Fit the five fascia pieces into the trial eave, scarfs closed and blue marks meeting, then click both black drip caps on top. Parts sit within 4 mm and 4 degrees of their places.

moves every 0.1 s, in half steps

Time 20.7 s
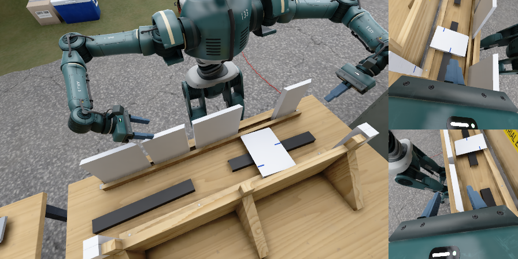C554 R451635346572565526534500406063e391584402 L617638372433569475464500593000e651598461

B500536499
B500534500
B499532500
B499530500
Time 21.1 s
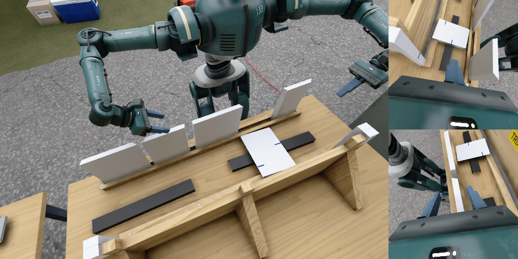C554 R464635352572565526534500406063e404584408 L631638378433569475464500593000e665598466

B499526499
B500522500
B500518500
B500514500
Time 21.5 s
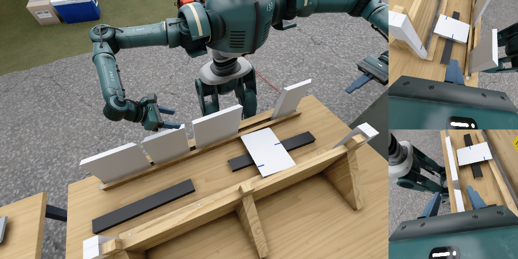C554 R473635355572565526534500406063e413584412 L640638381433569475464500593000e674598470

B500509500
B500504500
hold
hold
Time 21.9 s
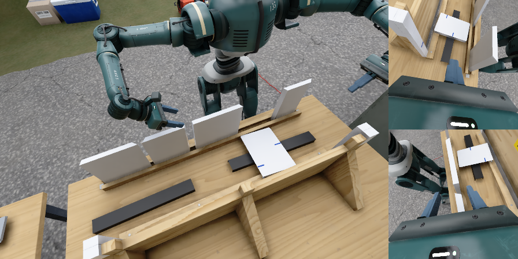C554 R475635356572565526534500406063e415584413 L642638382433569475465500594000e676598471

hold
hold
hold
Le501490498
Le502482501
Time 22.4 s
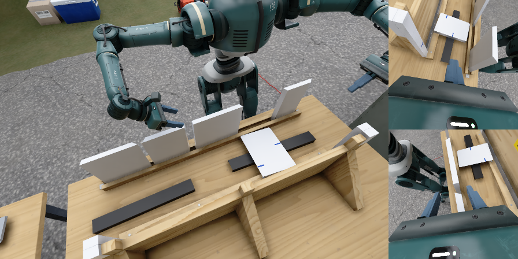C554 R475635356572565526534500406063e415584413 L642638382432569475465499594000e676597471

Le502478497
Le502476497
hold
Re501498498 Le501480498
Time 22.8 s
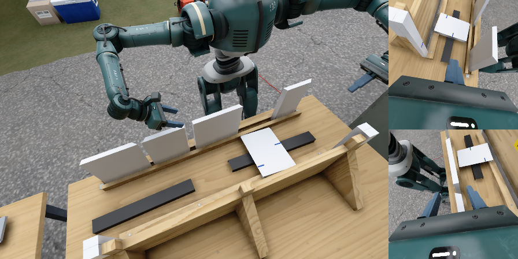C554 R475634356572565526534500406063e415584413 L642638382433569475464500593000e676593471

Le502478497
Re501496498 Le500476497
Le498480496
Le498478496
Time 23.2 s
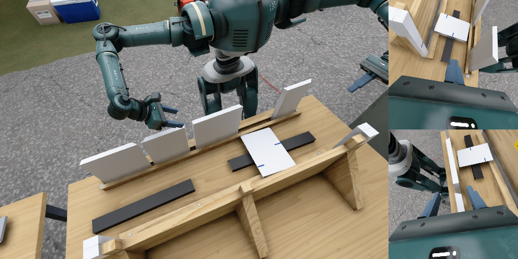C554 R475635356572565526534500406063e415583412 L642638382432569475464500593000e676588470

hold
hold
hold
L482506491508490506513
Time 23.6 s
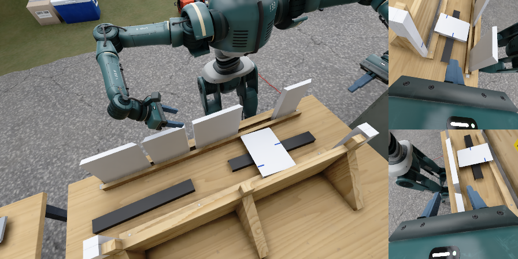C554 R475634356572565526534500406063e415584413 L642638382432569475464500593000e676586470

L462510481515482514527
L451514475518476519500
L452514473518474519532
L451514475518474519500
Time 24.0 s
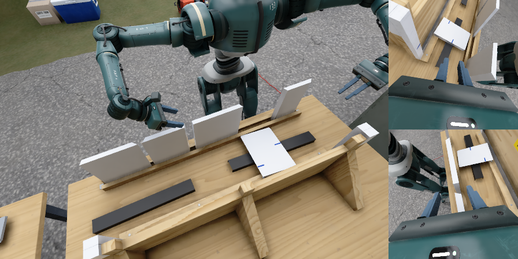C554 R475635356572565526534500406063e415584413 L633640377429564472451484586027e676587466

L451514475519474517528e498494473
L452512473521474519500
L451512472520474520523
L452514473518474519500
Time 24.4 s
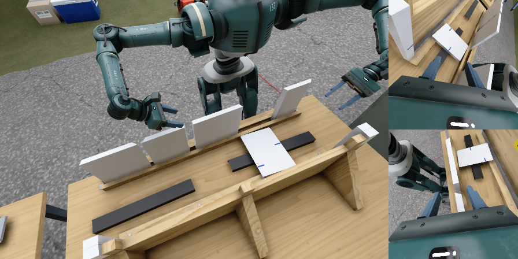C554 R475635356572565526534500406063e415584413 L623643372426559468440464572063e676587460

L454514475518474519519
L452514473518474519500
L452516473518474519521
L454518472518474519500
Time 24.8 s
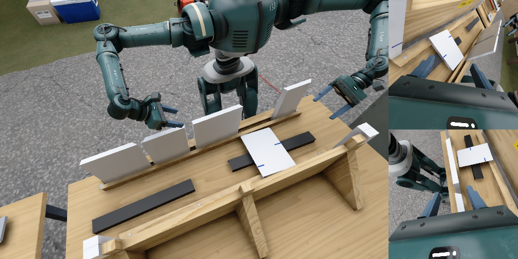C554 R475635356572565526534500406063e415584413 L613646366425553461434447554091e675588454

L454522472520474520519
L454528472520474520500
L454532472519474517500
L455536470519474517500
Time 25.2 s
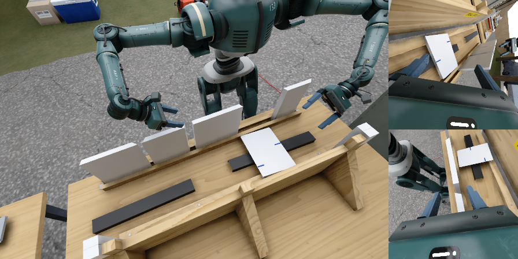C554 R475635356572565526534500406063e415584413 L603652360426549455435431532110e673592446

L458540470518474519500
L458548470518474519500
L458554470518474519500
L459558468518474519500
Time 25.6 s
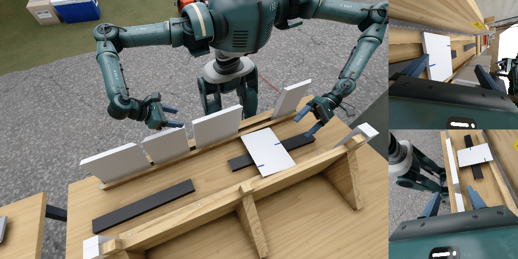C554 R475634356572565526534500406063e415584413 L594662354428546448441420510110e670600437

L460562469518476519500
L465556473518478516500
L473544479513482513500
L487524487507488508500
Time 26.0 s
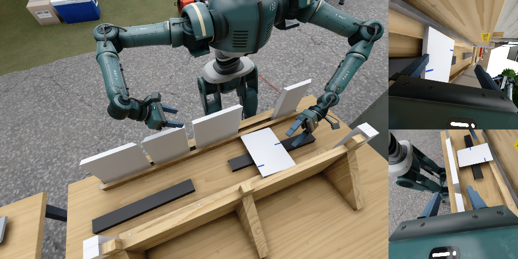C554 R475635356572565526534500406063e415584413 L587673348431544442451413491110e664612432

L495508496503496502500
hold
hold
hold
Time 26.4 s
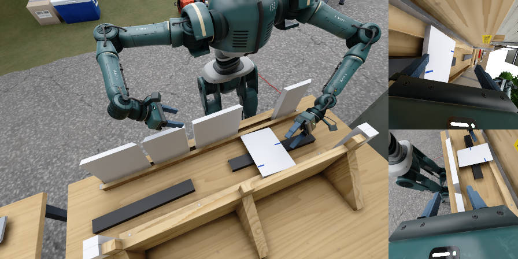C554 R475635356572565526534500406063e415584413 L586674347432544442453413489110e664613431

L501516493
L501532483502500501500
L499542479503498502500
L500540480
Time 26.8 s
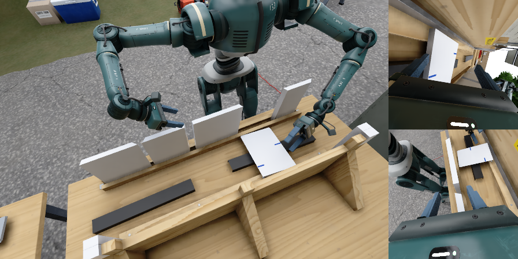C554 R475635356572565526534500406063e415584413 L587679344432544442453412488110e661617430

L498536483500498503500
L498530486
L496524489
L493518489
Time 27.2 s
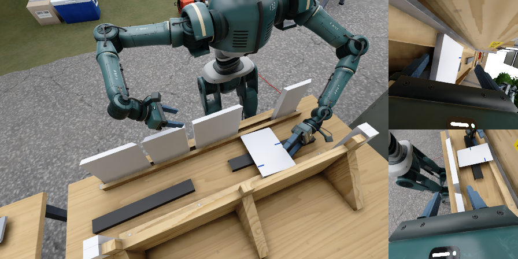C554 R475635356572565526534500406063e415584413 L586686341432543441455412487110e657623428

L487512490
L486506492
L488504493
L488502493
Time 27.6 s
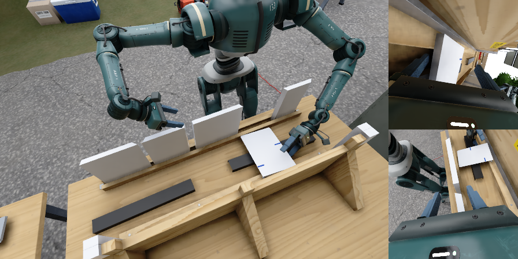C554 R475635356572565526534500406063e415584413 L583688340432543441455412487110e655625426

L485504493
L485504493
L486504492
L489502491500500500490
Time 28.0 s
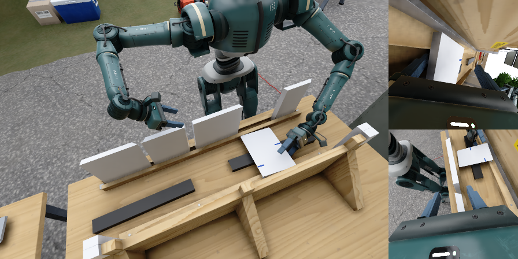C554 R475635356572565526534500406063e415584413 L580688338432543441455412487110e653626424

L494498498497500500500
L502494501494500501484
L505492504494500501500
L502490504493500502490
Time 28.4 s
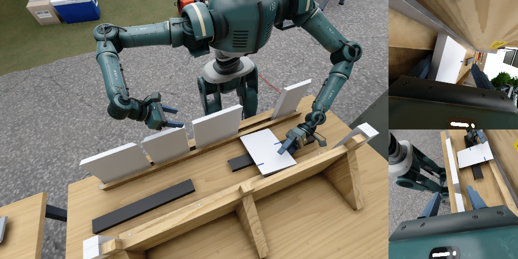C554 R475634356572565526534500406063e415584413 L580688338432541440455411490091e653628426

L504492505493500502500
L504492505494500501489
L504490505494500501500
L501490506493500502489
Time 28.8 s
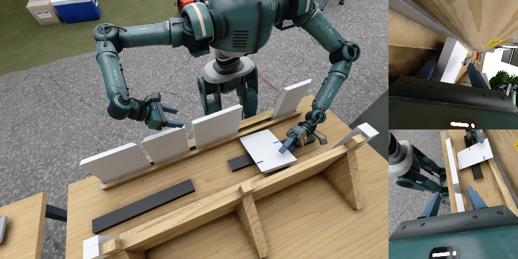C554 R475635356572565526534500406063e415584413 L581686339431538438456410494071e654630429

L502490504493500502500
L502490504493502502490
L502490504493502502500
L499492504494500501489
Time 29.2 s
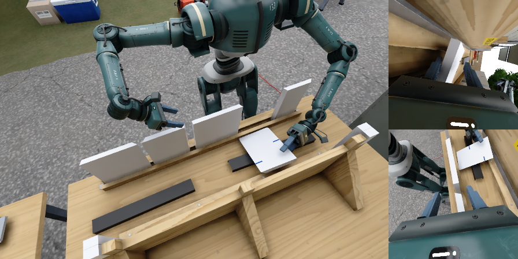C554 R475635356572565526534500406063e415584413 L581684340430534437457410499053e654632432

L498490503494500501500
L498490503493500502489
L498492503493500502500
L496492502493500502489
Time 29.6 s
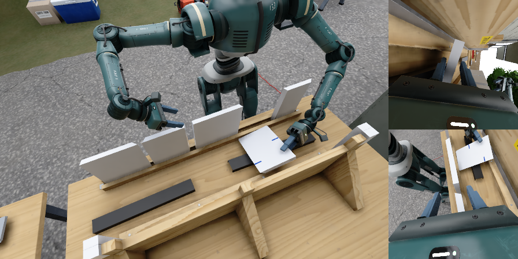C554 R475635356572565526534500406063e415584413 L581682340430530435458409503033e654634434

L497490500493502502500
L497492500494502501500
L498494499496500499500
hold
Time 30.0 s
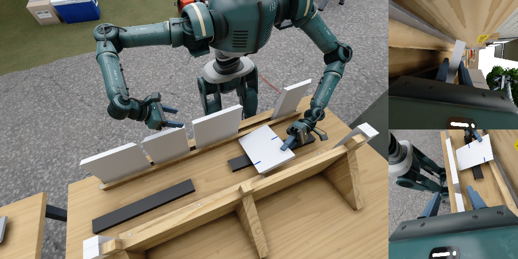C554 R475635356572565526534500406063e415584413 L580681340429527435459409507023e654636436

L499500502
L499500502500500500477
hold
L500500500
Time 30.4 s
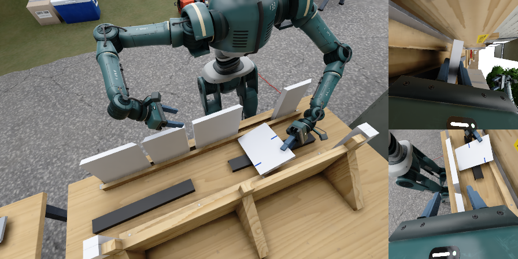C554 R475634356572565526534500406063e415584413 L580680341429527435459409507019e654636436

hold
hold
hold
L500478500494502498500
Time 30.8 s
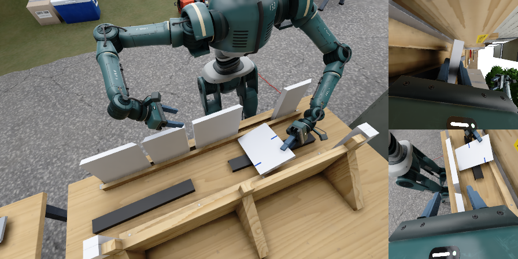C554 R475635356572565526534500406063e415584413 L580680341429526435459409508019e654636436

L502454501488502496500
L505440504478504498500
L510450510473506499500e505508529
L514468518468508498500e497524540
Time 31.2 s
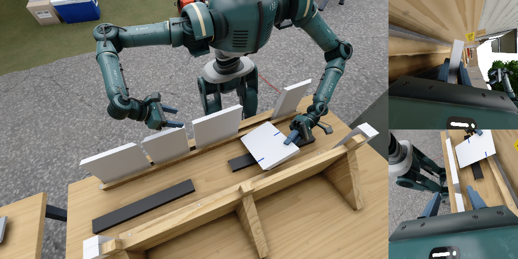C554 R475634356572565526534500406063e415584413 L582670342428518433456413524019e656635440

L517476521466508499500e490532543
L517482523464506497500e487536543
L520476523463506499500
L518472526464506497500
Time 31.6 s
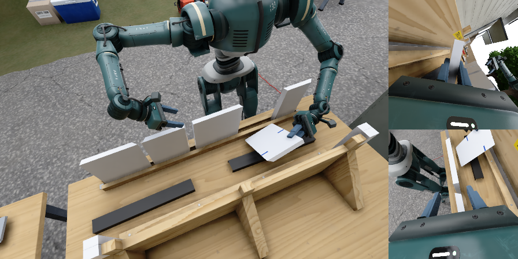C554 R475635356572565526534500406063e415583412 L586666347425502434456424548019e654641448

L518472529464508497500
L517474531464508497500
L517476531464508497500
L516478535464506497500
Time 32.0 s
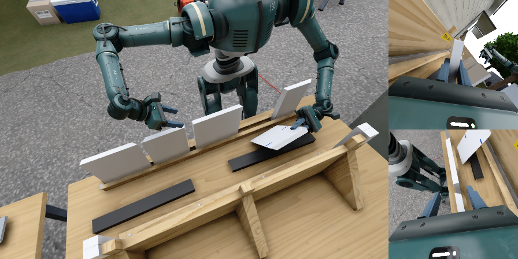C554 R475635356572565526534500406063e415583412 L590661353421489440456441568019e653645455

L516482538463506499500
L515486539463508499500
L515488539464508497500
L514490541464508497500
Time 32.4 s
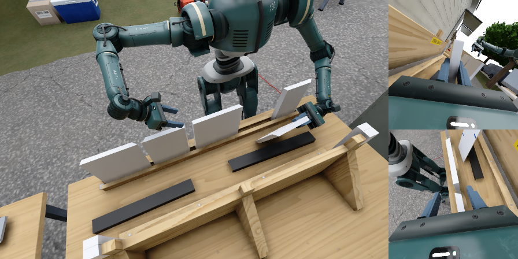C554 R475635356572565526534500406063e415583413 L593658362418476448459463583019e651647460

L511494544464506497500
L510496546462508496500
L510500546462508496500
L510500543467508497500
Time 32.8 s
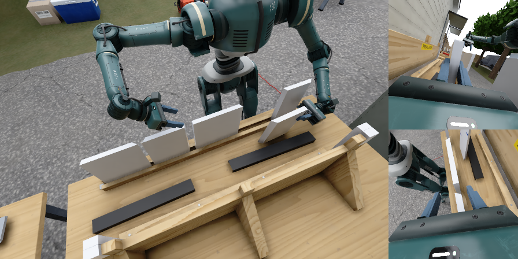C554 R475635356572565526534500406063e415583413 L596658371414467460462488592019e649649462

L507500536471506498500e498502503
L503498522482504501500
L501500508
L500498500499500502500
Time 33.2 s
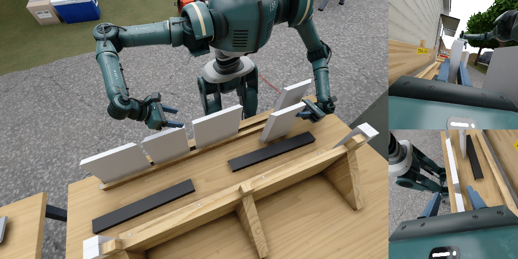C554 R475635356572565526534500406063e415583413 L596658375413464466464498593019e649649463

hold
hold
L500498500500500503500
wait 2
L499504502
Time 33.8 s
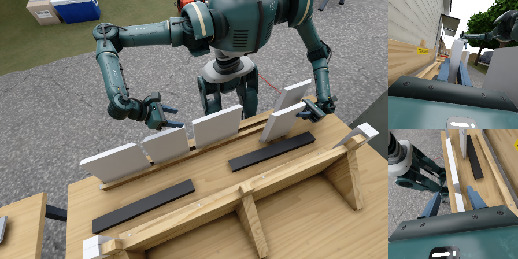C554 R475635356572565526534500406063e415583413 L597658375413464466464498593019e649649463

L497508500
L498508499
L500506500
L500504500
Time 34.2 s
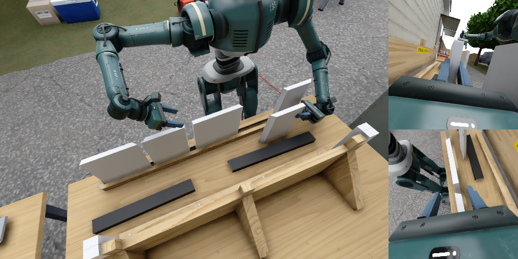C554 R475635356572565526534500406063e415583412 L596659375413463466464498593019e648650462

hold
hold
L500500500
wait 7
L500498500499500502527
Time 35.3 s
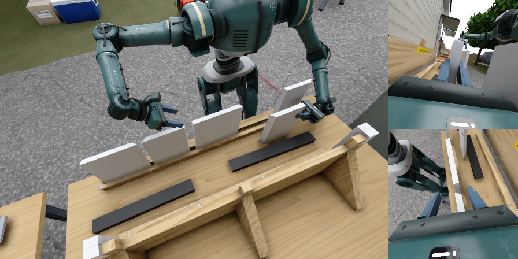C554 R475635356572565526534500406063e415583412 L596659375414463466464498593019e648650462

L500500500500500500500
hold
hold
hold
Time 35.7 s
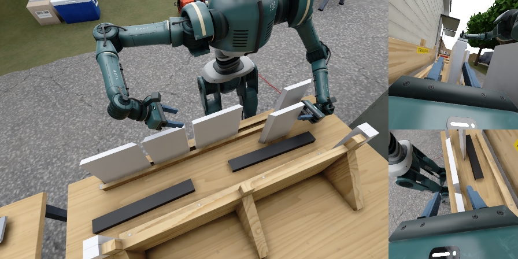C554 R475635356572565526534500406063e415583413 L596659375413463466464498593046e648650463

hold
hold
L500496500503500492500
L498490499506500479500
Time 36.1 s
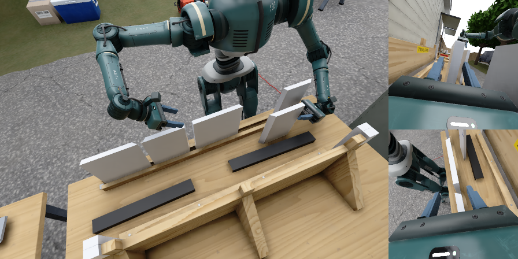C554 R475635356572565526534500406063e415583413 L596659375412467465464498593046e649649463

L498484499509500472503
L498482499510500467500
L498480499511500466500
L498478499511500466500
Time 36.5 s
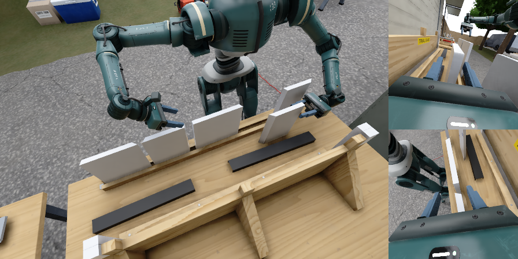C554 R475635356572565526534500406063e415583413 L596655375407491464464499593049e657641466

L498478499513500467500
L498478499513500467503
L494476498511502466500
L492476497511502466500
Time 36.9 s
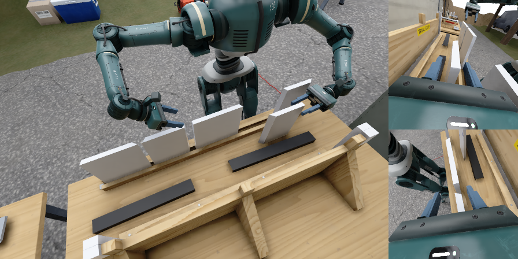C554 R475635356572565526534500406063e415583412 L594650375408517465465500594052e665630465

L489476494510500467500
L485474493512500469505
L477472490513500467500
L471470488513500467503
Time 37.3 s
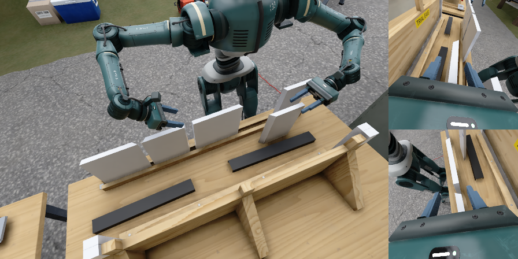C554 R475635356572565526534500406063e415583412 L590645373415541468465500594060e670619459

L464468485513500467500
L459468484513500467500e499456426
L459470484512498469500
L464474485511498473500
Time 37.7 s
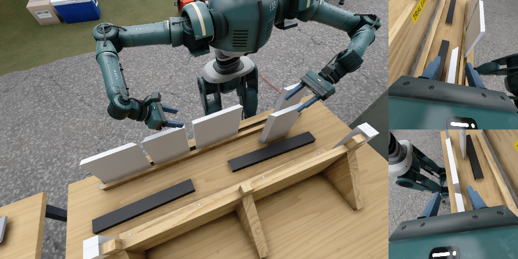C554 R475635356572565526534500406063e415583412 L582639370427562472465500594060e670611445

L476482489506500482500
L491492495503500492503
hold
hold
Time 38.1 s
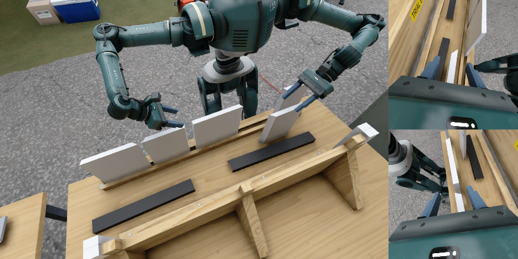C554 R475634356572565526534500406063e415583412 L580637369431567474465500594063e669608439

hold
hold
L497502500500500500490
L484520498500498500500
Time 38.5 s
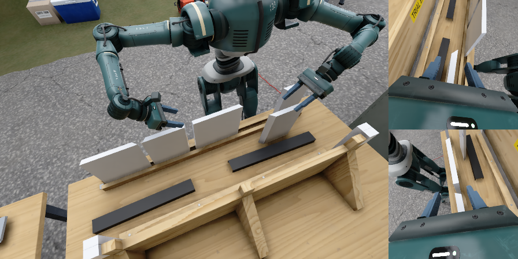C554 R475634356572565526534500406063e415583412 L580638369431567473464500593054e669608439

L470542497500498500492
L474556498
L486556499
L496552499
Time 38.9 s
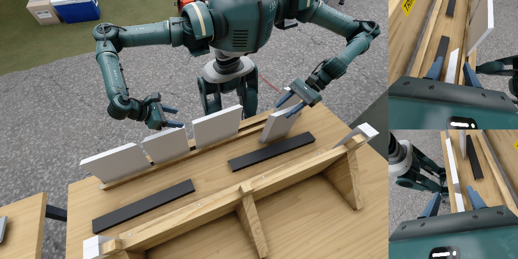C554 R475635356572565526534500406063e415583412 L575649368431567473464500593050e666613436

L499546502
L500528500
L500510500
hold
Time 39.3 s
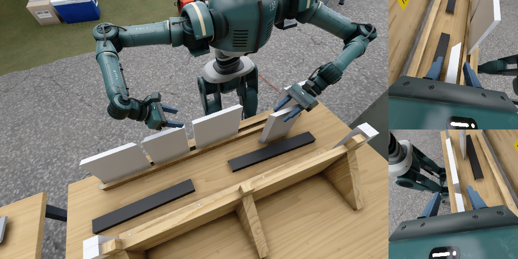C554 R475635356572565526534500406063e415583413 L575654368431567473464500593050e666616437

L500500500500500500460
L500500500500500500460
L500500500500500500460
L500500500500500500463
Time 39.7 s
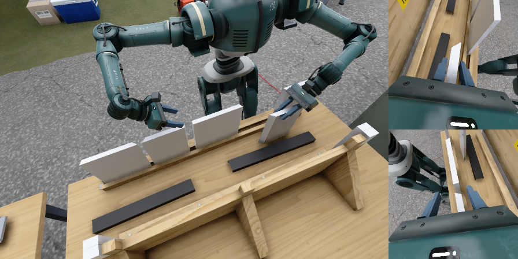C554 R475635356572565526534500406063e415583413 L575654368431567473464500593024e666616437

hold
hold
hold
hold
L500474500
